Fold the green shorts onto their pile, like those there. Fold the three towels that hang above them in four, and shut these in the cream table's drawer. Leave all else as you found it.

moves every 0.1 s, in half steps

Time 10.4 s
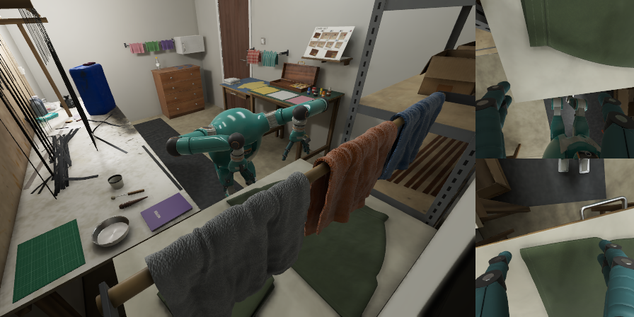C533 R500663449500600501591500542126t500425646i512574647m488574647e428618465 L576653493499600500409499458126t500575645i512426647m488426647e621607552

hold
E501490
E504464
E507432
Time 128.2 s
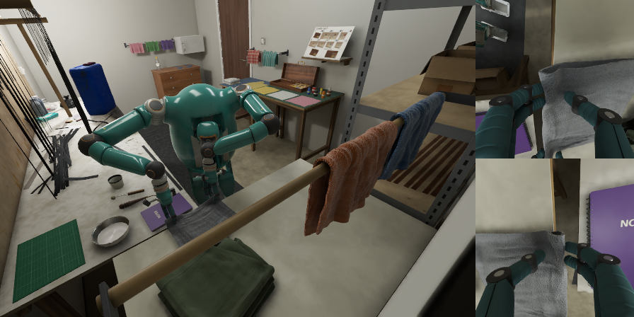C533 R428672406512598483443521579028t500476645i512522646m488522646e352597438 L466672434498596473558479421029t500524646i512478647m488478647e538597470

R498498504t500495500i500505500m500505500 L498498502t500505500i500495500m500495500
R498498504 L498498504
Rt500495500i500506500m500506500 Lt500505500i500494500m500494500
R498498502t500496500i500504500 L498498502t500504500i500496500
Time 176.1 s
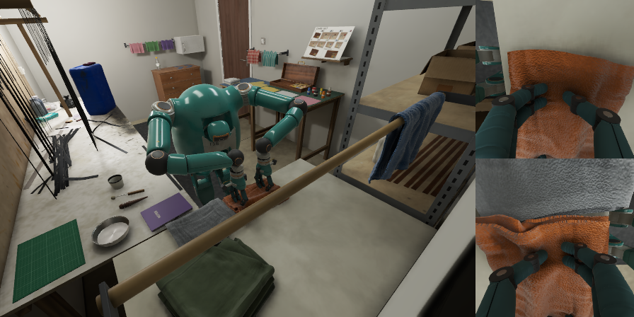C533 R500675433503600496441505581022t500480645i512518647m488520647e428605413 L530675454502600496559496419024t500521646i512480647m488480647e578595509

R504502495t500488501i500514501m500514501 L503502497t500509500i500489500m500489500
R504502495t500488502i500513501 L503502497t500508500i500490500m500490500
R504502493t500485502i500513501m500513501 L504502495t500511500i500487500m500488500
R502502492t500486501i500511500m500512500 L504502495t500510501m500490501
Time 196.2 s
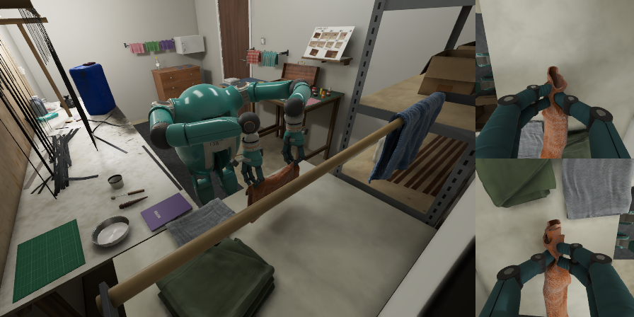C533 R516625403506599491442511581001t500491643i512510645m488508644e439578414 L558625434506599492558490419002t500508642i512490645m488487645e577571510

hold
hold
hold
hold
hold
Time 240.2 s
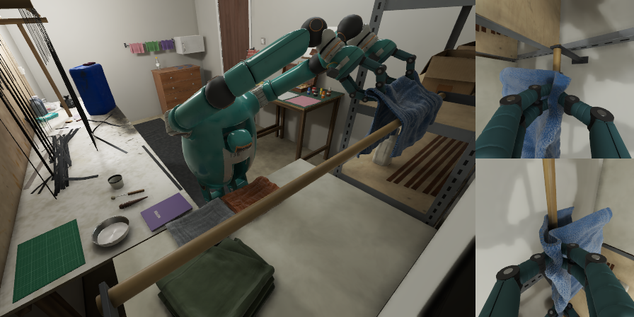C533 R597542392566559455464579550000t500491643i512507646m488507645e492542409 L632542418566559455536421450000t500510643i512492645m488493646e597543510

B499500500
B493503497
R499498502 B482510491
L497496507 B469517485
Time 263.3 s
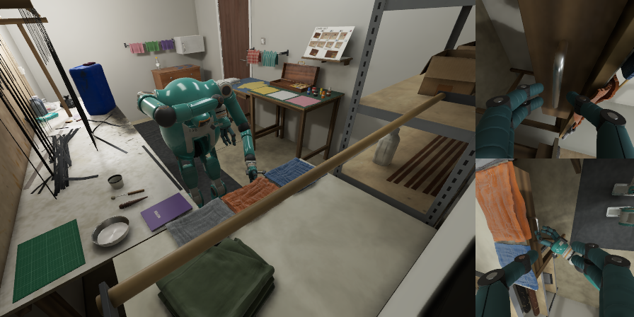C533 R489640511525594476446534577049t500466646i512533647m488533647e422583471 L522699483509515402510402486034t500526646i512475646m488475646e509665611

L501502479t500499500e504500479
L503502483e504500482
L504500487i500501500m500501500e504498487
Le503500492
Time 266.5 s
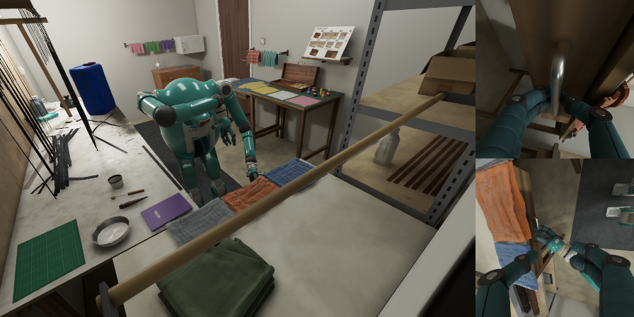C533 R489640511525594476446534577049t500466646i512533647m488533647e422583471 L523700479509515402510402486000t500510644i512499644m488490647e511664606

L497502506t500479489i500510495m500521490
L493502510m500522489
L489502517
L483500523501500501500
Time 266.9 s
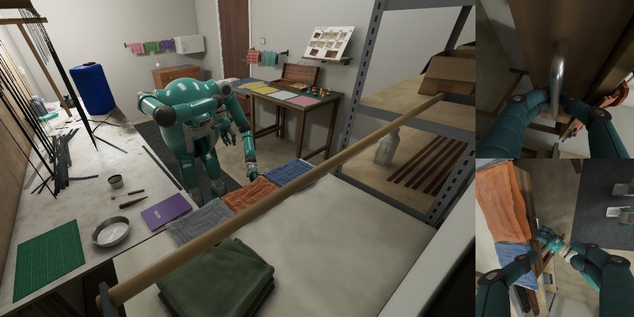C533 R489640511525594476446534577049t500466646i512533647m488533647e422583471 L523700479509515402510402486000t500509644i512500643m488490647e510665607

L479500530
L475502537503500503500
L470502541
L468502544503500503500
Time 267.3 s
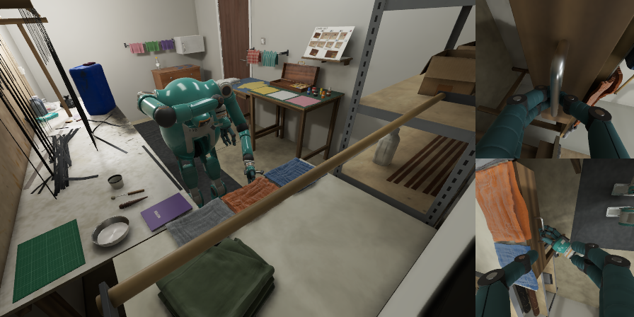C533 R489640511525594476446534577049t500466646i512533647m488533647e422583471 L519700485509517402511402484000t500509644i512500643m488490647e505666613

L469500545503500503500
L469500545503500503500
L469502542503500503500i500508496m500523488
L469502542503500503500
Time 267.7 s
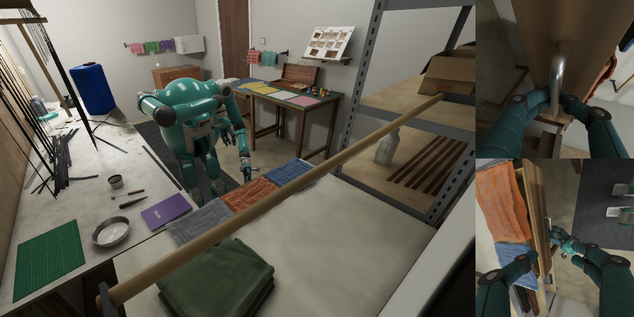C533 R489640511525594476446534577049t500466646i512533647m488533647e422583471 L513700493509519402513402482000t500509644i512500643m488490647e499667621

L469502545503500503500
L469500545503500503500
L469500545503500503500
L470500544503502503500
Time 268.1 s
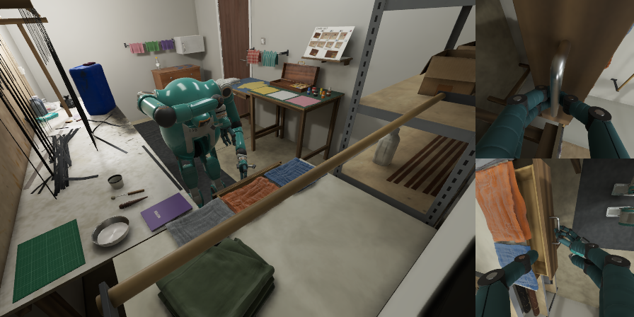C533 R489640511525594476446534577049t500466646i512533647m488533647e422583471 L507700501509522403514403480000t500509644i512500643m488491647e493666629

L470502544503502503500
L470502544501500504500
L469500545501500504500i500507497m500524488
L470500544503500503500
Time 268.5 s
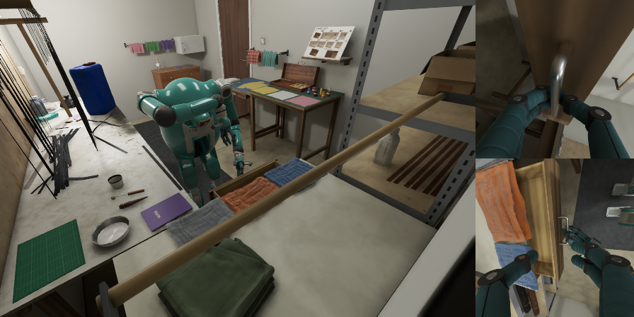C533 R489640511525594476446534577049t500466646i512533647m488533647e422583471 L502700508508523403516404478000t500509644i512501643m488491647e488664636

L472500540503500503500
L476500535
L480500528501500501500
L487500521
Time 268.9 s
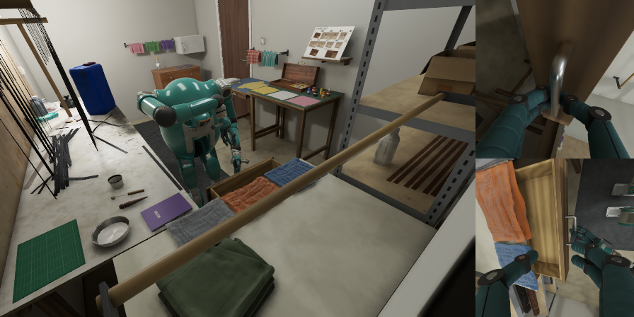C533 R489640511525594476446534577049t500466646i512533647m488533647e422583471 L498700514508525404517404477000t500509644i512501644m488491647e484662641

L492500514
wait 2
Lt500480489m500525487
hold
L492500514501500501500
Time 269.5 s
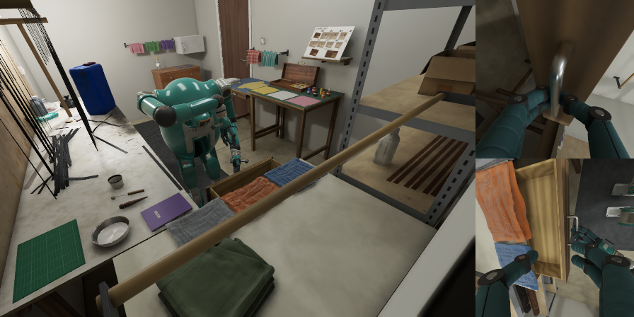C533 R489640511525594476446534577049t500466646i512533647m488533647e422583471 L497700515508525404517404477000t500509644i512501644m488491647e483662642

L483500525503500503500
L477500534
L476500535501500504500
L476500535
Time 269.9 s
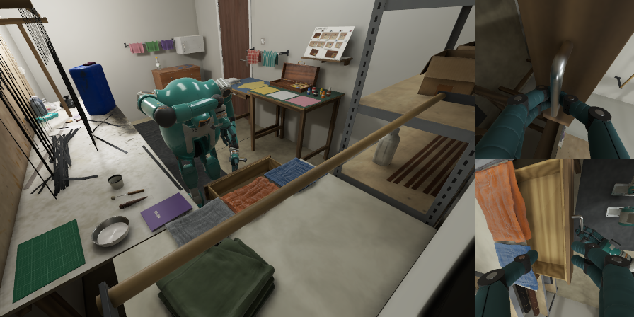C533 R489640511525594476446534577049t500466646i512533647m488533647e422583471 L494700519508527404518405475000t500509644i512501644m488491647e480660646

L476500535503502503500
L476500535503502503500i500511494m500525486
L476500535503500503500
L476500535503500503500
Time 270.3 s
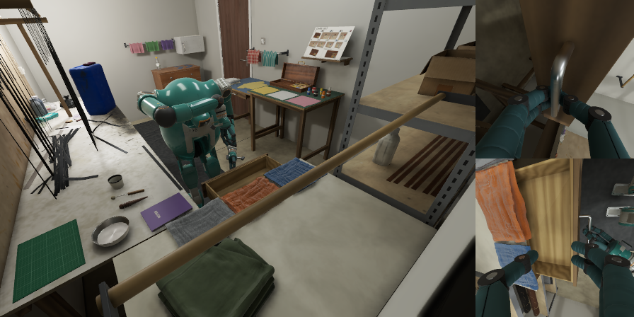C533 R489640511525594476446534577049t500466646i512533647m488533647e422583471 L490700525507529405519406473000t500509644i512502643m488491647e478657651

L476500535503500503500
L477500537
L477500537503500503500
L482500530
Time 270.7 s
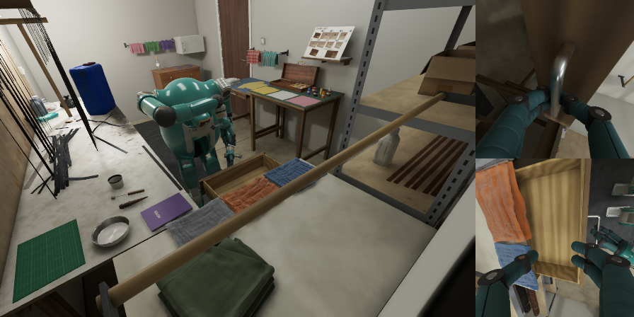C533 R489640511525594476446534577049t500466646i512533647m488533647e422583471 L485700531507531405520406471000t500509644i512502643m488492647e474654655

hold
hold
hold
L492498517500500503500
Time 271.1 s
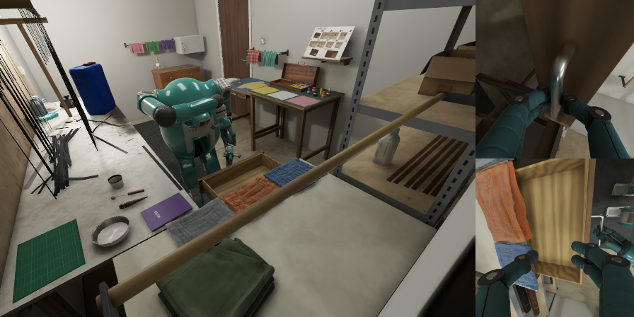C533 R489640511525594476446534577049t500466646i512533647m488533647e422583471 L484700532507531405521407471000t500508644i512502643m488492646e474653656

L486498523
L484498527501500501500
L484498527503500503500
L484498527
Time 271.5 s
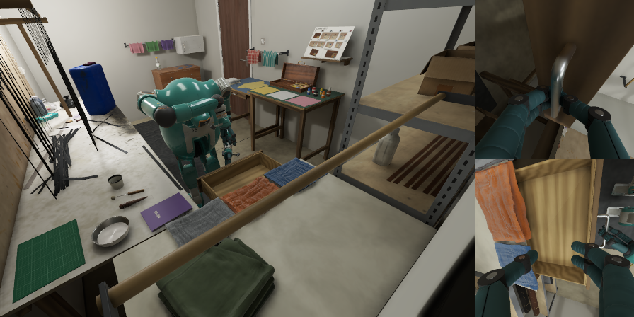C533 R489640511525594476446534577049t500466646i512533647m488533647e422583471 L482700536507533406522407469000t500508644i512502643m488492646e472651659

L484498527
L484498527501500501500
L484498527503500503500
L484498527
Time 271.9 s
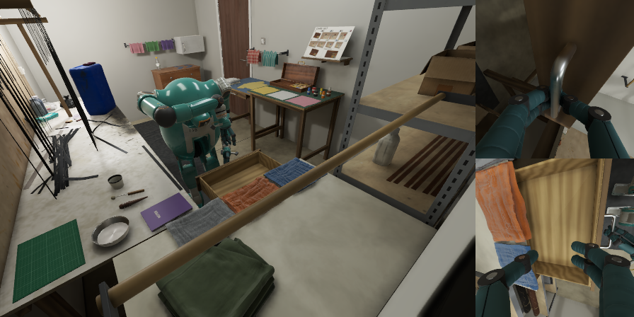C533 R489640511525594476446534577049t500466646i512533647m488533647e422583471 L479700539507534406523408468000t500508644i512502643m488492646e470649661

L484498527
L484498527501502504500
L486498525
L490498518501500501500
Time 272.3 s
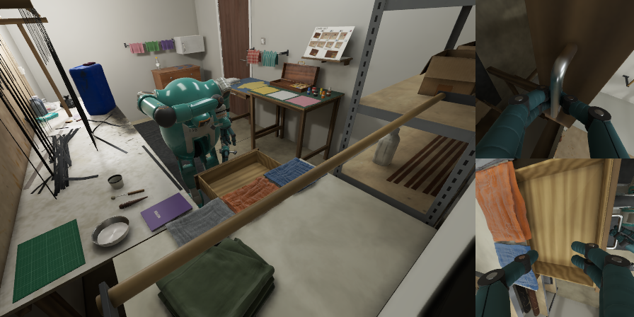C533 R489640511525594476446534577049t500466646i512533647m488533647e422583471 L476700543506535407524409467000t500508644i512502643m488492646e470646664

hold
Lt500481490m500525485
hold
Lt500486493i500507496m500519490
L499500504t500495498i500502499m500507497
L499500501t500501500i500499500m500499500
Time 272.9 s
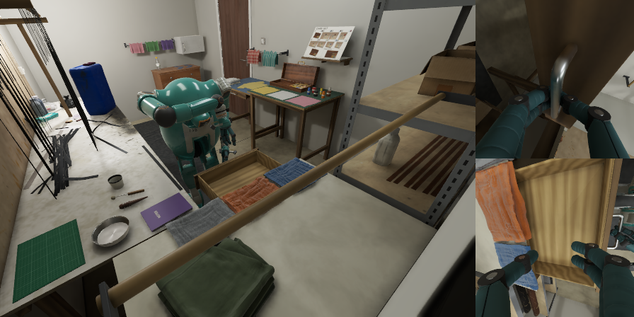C533 R489640511525594476446534577049t500466646i512533647m488533647e422583471 L476700543506535407523409467000t500509645i512502643m488492646e469646664

L499498501t500502500i500498500m500498500
Lt500503500i500497500m500496500
L500500500t500504500i500496500m500496500
Lt500512500i500486501m500488499
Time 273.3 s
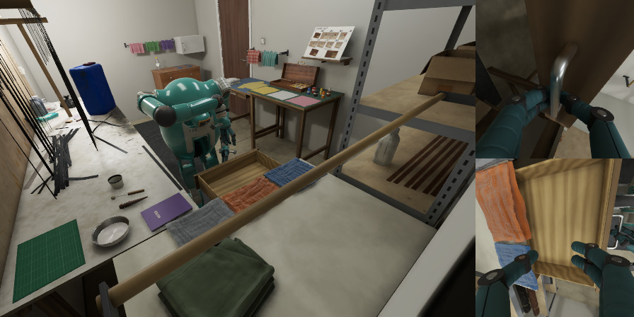C533 R489640511525594476446534577049t500466646i512533647m488533647e422583471 L476700543506535407524409467003t500513645i512498643m488487647e470646664

Lt500513501i500479503m500487500
Li500481503m500490500
Li500487502
hold
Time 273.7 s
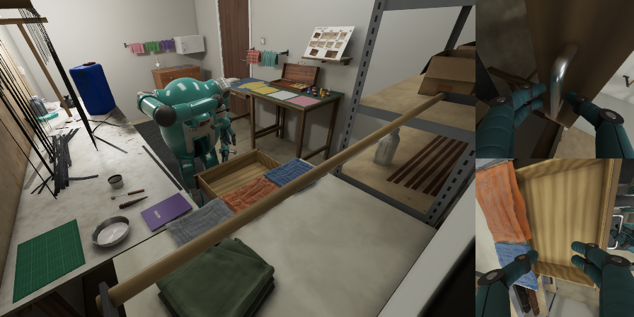C533 R489640511525594476446534577049t500466646i512533647m488533647e422583471 L476700543506535407524409467030t500524646i512478646m488476647e470646664

hold
L499500504
L497500508i500499500
L496498516
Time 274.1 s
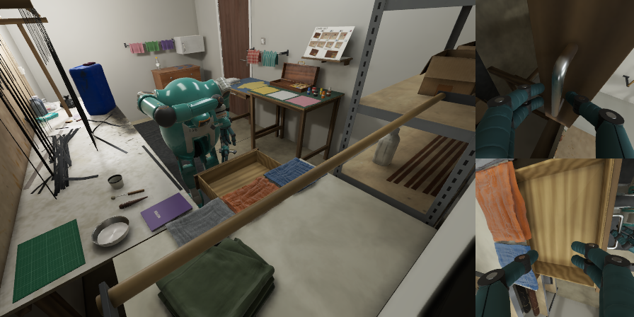C533 R489640511525594476446534577049t500466646i512533647m488533647e422583471 L476700544506535407524409467031t500525646i512477647m488476647e470645665

L496496521
R499500499 L496496530
L494492534
R497500497 L496488533
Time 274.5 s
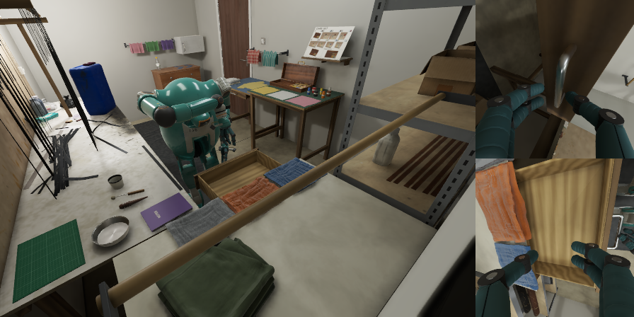C533 R488640511525594476446534577049t500466646i512533647m488533647e422583471 L475699551506535407524409467032t500525646i512476647m488476647e472641669

R496500499 L499486530t500501500
R496500499 L504484524
R496500496500502500500 L507480518496500499500
R496500493501504501500 L510474513492500494500
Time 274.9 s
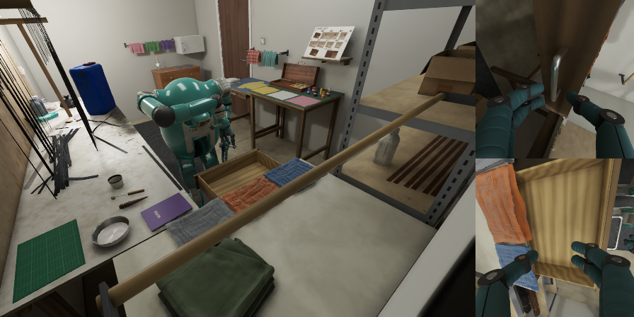C533 R487640510525594476447534577049t500466646i512533647m488533647e421583470 L476695555506533406523408469033t500526646i512476647m488476647e475635673

R494500492503506500500 L511468511489500492500i500499500m500499500
R493500490503506500500 L513460510487500493500
R491500489503506500500 L514452508486500492500e538476513
R491500486504506501500 L514448508487500490500e540474511
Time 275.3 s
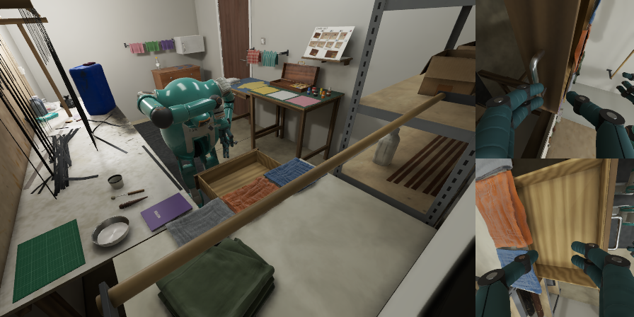C533 R486640508524594477450532580049t500466646i512533647m488533647e419583469 L479685557508524403516404477033t500526646i512475647m488475647e481631676

R491502483504506501500 L513448507487500490500t500501500i500499500m500499500
R490502482504508501500 L511452506486500492500
R489500483504512499500 L513456501486498492500i500499500
R487500479506518497500 L520460491490498493500
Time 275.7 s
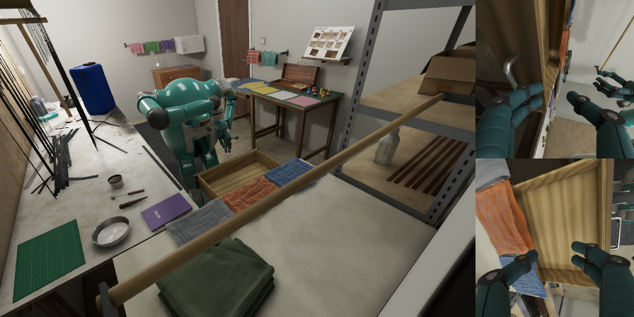C533 R484640504522595478457529585049t500466646i512533647m488533647e416584467 L482675558510515402510401486035t500526646i512475647m488474647e487626678

R484502476507524499500 L527460479493498493500t500501500i500499500m500499500
R483506472507528499500 L537462463494498494500
R483508469508528497500 L544466450493496496500t500501500i500499500m500499500
R486510472508528497500 L547468445493496496500i500499500
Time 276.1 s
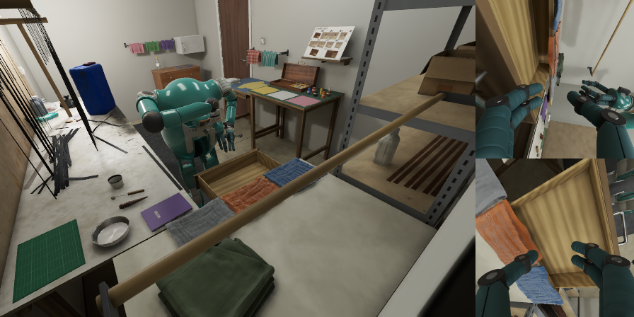C533 R480642498519596480475525594049t500466646i512533647m488533647e410586464 L490667550512509401507401491037t500527646i512474647m488474647e487629676

R487510473508528497500t500501500m500499500 L547472442494498494500t500501500i500499500m500499500
R493508476507526499500i500499500 L545478441500498500500i500499500
R499508479507524499500 L542484441507496504500t500502500i500499500m500499500
R501508482506522500500 L541486436513496507500i500499500m500499500e407582435
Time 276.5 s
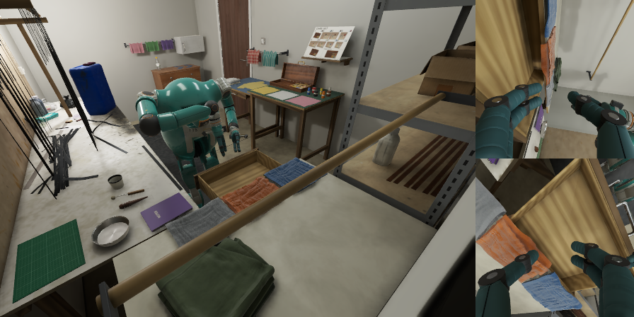C533 R479644493517597482494519598048t500467646i512532647m488532647e407589462 L500662537514511402507401490039t500529646i512473647m488473647e480641668

R501508482504522499500t500501500 L541486433516496510500i500499500m500499500e408590405
R501508482504522499500 L542490432518496510500i500499500m500499500e429588387
R503510480506522500500 L541492431520496511500t500501500i500499500m500498500e462580377
R506508483506522500500 L541492428518496513500i500499500m500499500
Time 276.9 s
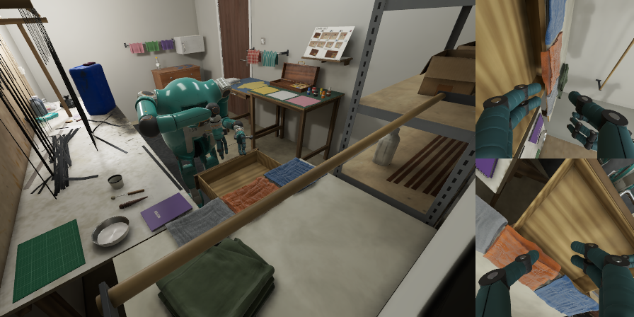C533 R480645489514597483510516598047t500468646i512532647m488532647e406590462 L509660522515524404516404478041t500530646i512472647m488472647e466660646

R504510484504520499500 L539494432517496511500
R503506489501512499500 L524496456513498507500
hold
L500500500
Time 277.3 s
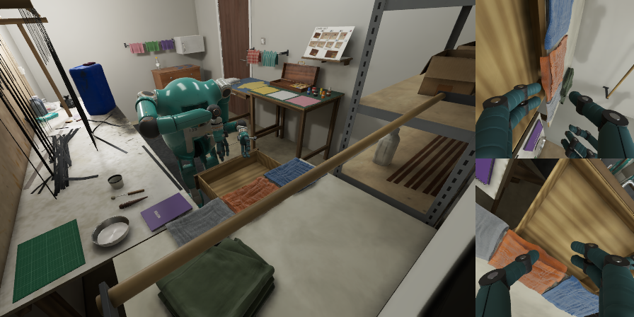C533 R480646487513598483518514597047t500468646i512532647m488532647e406591463 L513659514515532406521406472042t500530646i512471647m488471647e468667629

hold
R501500501500502500500m500499500 L501500499i500499500m500499500
R503504494503508500500 L511498475507498504500
R506508486504516501500 L525494449514496508500t500501500
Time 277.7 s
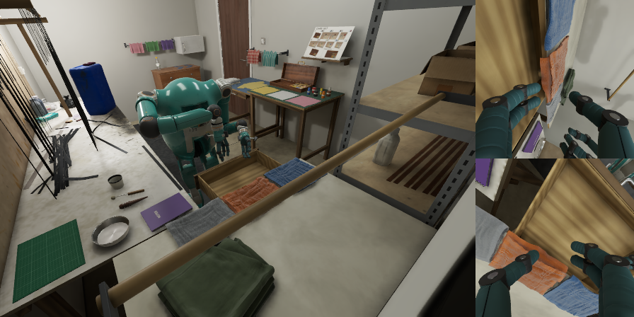C533 R480647487513598484522513597047t500468646i512532647m488531647e406591463 L514659511515535407523408469042t500530646i512471647m488471647e469668625

R510510482506520500500 L531490438518498507500i500499500
R511510483504520499500 L528492441521502504500
R511508483501518499500 L525492446524508496500
R513508484501514499500 L521490448527512490500m500499500
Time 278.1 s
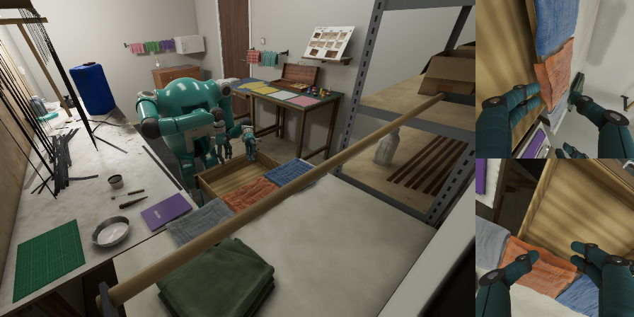C533 R483649483511598484535511593047t500468646i512532647m488531647e407593463 L520658498512550414521414453044t500531646i512470647m488470647e482671605

R516510484504512499500 L520490449530516484500
R517510483504514499500 L517490449530518484500
R518508484501514499500 L514490449530518484500
R518508484501512499500 L511490452531516486500e596456429
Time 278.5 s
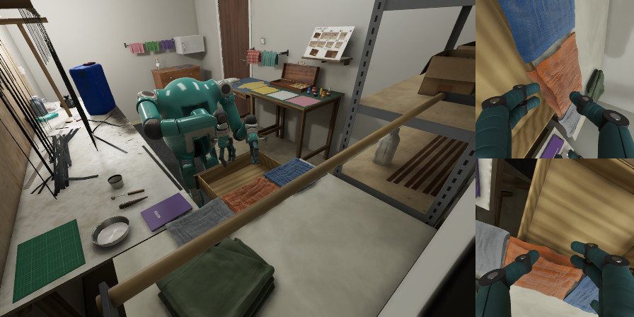C533 R487651480510598486544508589047t500468646i512532647m488531647e409595464 L523656487507566426505425434044t500531646i512470647m488470647e500666587

R520510486501512499500 L510492453531516486500e609442442
R520510486501514499500 L511492455530518484500t500501500i500499500e605432443
R521508487501514499500 L508490455530518484500e592424442
R520510489504514499500 L506494458530516484500e578418442
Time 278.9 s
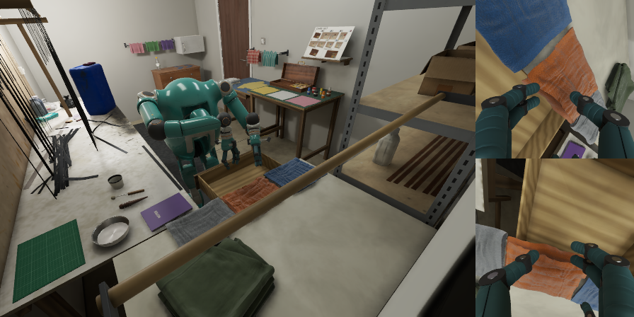C533 R491653477509599487553506584047t500468646i512532647m488531647e413596466 L525655478508581442488443419045t500532646i512470647m488470647e522652574

R518506490503514497500 L507494459530516484500e564414442
R517508491501512499500 L506496460530518487500e552414442
R517510494501510499500 L506500463525522489500e537422446
R518508496501508499500 L507500465523524489500e524430453
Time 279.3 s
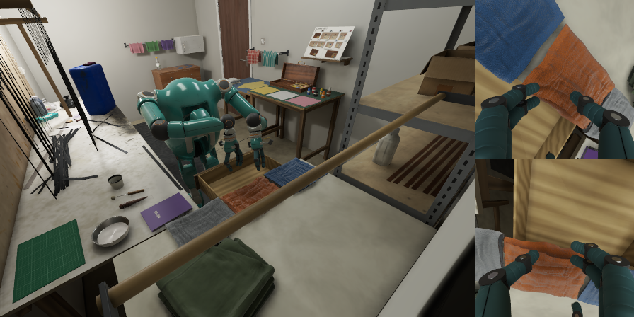C533 R495655475509599488561504579047t500468646i512532647m488531647e416597468 L526655470509590458470462412045t500532646i512469647m488470647e533634562

R520504497501506499500 L506498466520528491500e510442453
R520506500 L504500467518530493500
R521508501500504500500 L503504469518530493500
R523506503500504500500 L503502469518528493500
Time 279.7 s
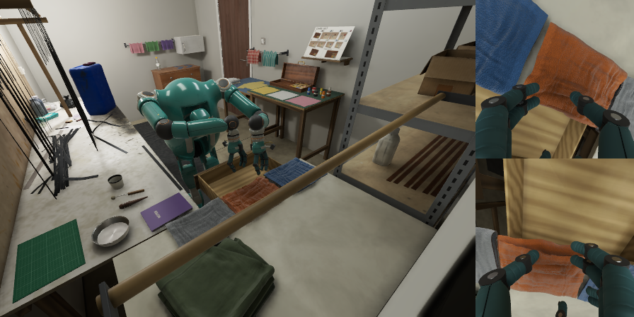C533 R500656475509599488563504577047t500468646i512532647m488531647e420598470 L527655463507595470450477417045t500532646i512469647m488470647e534623552

R523506503503504500500 L501506470518528493500
R523506506503504500500 L503506472518530493500
R524506507501504499500 L501506473517530491500
R523506508500504500500 L501506476517528491500
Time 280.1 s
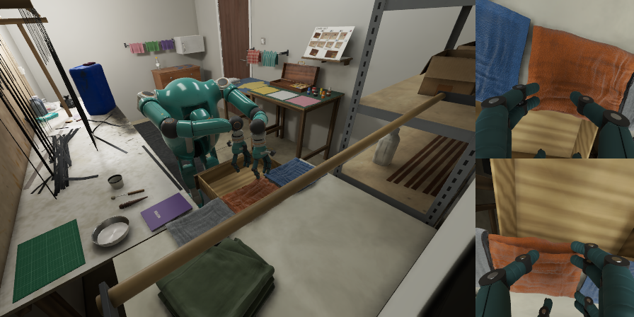C533 R505657476509599489566502575047t500468646i512532647m488531647e425598474 L527656457507598482432491428045t500532646i512469647m488470647e529615542

R520504508500504500500 L499508482514524494500
R517502506 L500506486511518494500
R513502504 L501504490507512496500
R506502503500502500500 L499502493506508497500
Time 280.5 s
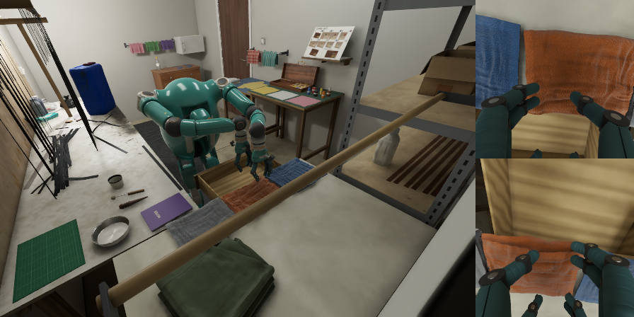C533 R508658478508599489567502574047t500468646i512532647m488531647e428598477 L527658454508599488423499436045t500532646i512469647m488470647e524610536

L500502497
R501500501
hold
hold
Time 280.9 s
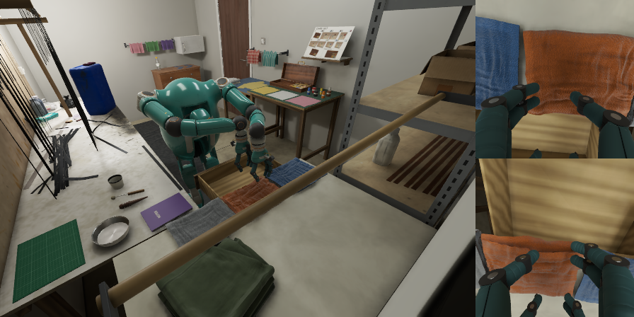C533 R508658478508599489567503574047t500468646i512532647m488531647e429598477 L527658454509599489422500437045t500532646i512469647m488470647e523609535

B501500500
B509498497
B523495491
B536492485
